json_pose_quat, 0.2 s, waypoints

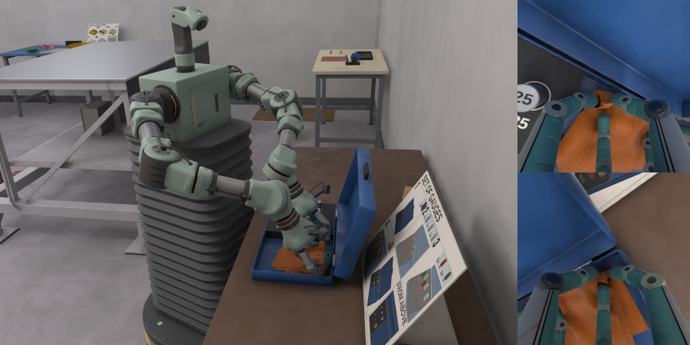R 659 -261 41, 43 28 -86, -51 -72 -48, 23, tips 0 -19 146, 17 10 146, -17 10 146. L 606 -150 42, 50 9 -86, 86 -16 48, 24, tips 0 21 146, 16 -9 146, -17 -10 146. Base. Camera 1071 -1143 735, -51 76 -40, 84 54 -4
{"right": {"position": [0.659, -0.261, 0.041], "rotation": [0.208, -0.912, 0.315, -0.162], "gripper": 0.023, "thumb": [0.000, -0.019, 0.146], "index": [0.017, 0.010, 0.146], "middle": [-0.017, 0.010, 0.146]}, "left": {"position": [0.606, -0.150, 0.042], "rotation": [0.132, 0.729, 0.633, 0.226], "gripper": 0.024, "thumb": [0.000, 0.021, 0.146], "index": [0.016, -0.009, 0.146], "middle": [-0.017, -0.010, 0.146]}, "base": [0.000, 0.000, 0.000]}

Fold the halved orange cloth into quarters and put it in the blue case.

{"right": {"gripper": 0.031, "thumb": [0.000, -0.023, 0.147], "index": [0.021, 0.012, 0.147], "middle": [-0.021, 0.012, 0.147]}, "left": {"gripper": 0.032, "thumb": [0.000, 0.024, 0.147], "index": [0.020, -0.012, 0.147], "middle": [-0.020, -0.012, 0.147]}}
